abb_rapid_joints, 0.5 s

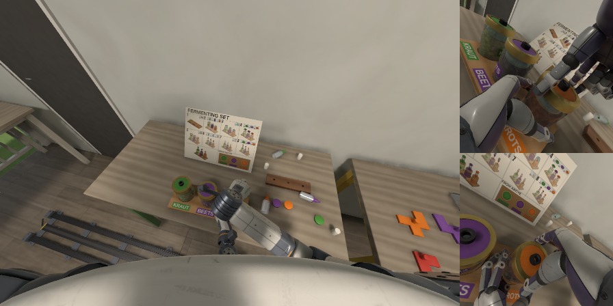R joints 8 8 -56 113 -28 -104 74, 387 -25 130, 1 -1 -100, 90 -44 2, 96, tips 14 -10 123, 24 100 126, 7 104 125, -10 41 63, -21 39 57. L joints -22 1 -41 87 78 43 0, 378 -18 63, 75 -57 -34, -60 -80 0, 96, tips 15 9 124, 24 -103 125, 7 -104 125, -10 -41 63, -22 -39 57. Torso joints 914. Base. Head 0 52. Camera 126 0 768, 62 0 -79, 0 -100 0
T_ROB_R: MoveAbsJ [7.8,7.7,-56.3,113.0,-27.7,-103.9,73.9], vmax, fine, tool0;
T_ROB_R: g_MoveTo 96.0;
T_ROB_R: Set_thumb [14.2,-10.1,123.3];
T_ROB_R: Set_index [23.9,99.9,126.1];
T_ROB_R: Set_middle [6.5,104.0,125.4];
T_ROB_R: Set_ring [-10.0,40.7,63.0];
T_ROB_R: Set_little [-21.3,39.1,57.4];
T_ROB_L: MoveAbsJ [-22.3,1.0,-40.5,87.3,77.7,43.1,0.1], vmax, fine, tool0;
T_ROB_L: g_MoveTo 96.0;
T_ROB_L: Set_thumb [15.3,9.0,123.9];
T_ROB_L: Set_index [23.8,-103.3,125.1];
T_ROB_L: Set_middle [6.5,-104.3,125.1];
T_ROB_L: Set_ring [-10.3,-41.4,63.0];
T_ROB_L: Set_little [-21.5,-39.2,57.2];
Set_torso [913.5];
Set_base [0.0,0.0,0.0];
Set_head [-0.1,52.0];

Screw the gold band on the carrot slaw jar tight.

T_ROB_R: MoveAbsJ [8.1,16.4,-52.7,123.2,-25.2,-106.0,70.4], vmax, fine, tool0;
T_ROB_R: g_MoveTo 86.0;
T_ROB_R: Set_thumb [15.4,-7.7,125.0];
T_ROB_R: Set_index [23.9,103.5,125.0];
T_ROB_R: Set_middle [6.5,79.8,125.4];
T_ROB_R: Set_ring [-10.0,40.6,65.7];
T_ROB_R: Set_little [-20.9,39.1,59.3];
T_ROB_L: MoveAbsJ [-31.9,9.6,-41.0,98.1,76.1,45.0,2.4], vmax, fine, tool0;
T_ROB_L: g_MoveTo 50.8;
T_ROB_L: Set_thumb [15.4,-17.2,124.6];
T_ROB_L: Set_index [23.6,-79.3,125.4];
T_ROB_L: Set_middle [6.5,-80.2,125.1];
T_ROB_L: Set_ring [-9.8,-39.7,66.0];
T_ROB_L: Set_little [-20.7,-39.2,59.5];
Set_torso [914.7];
Set_base [0.0,0.1,0.0];
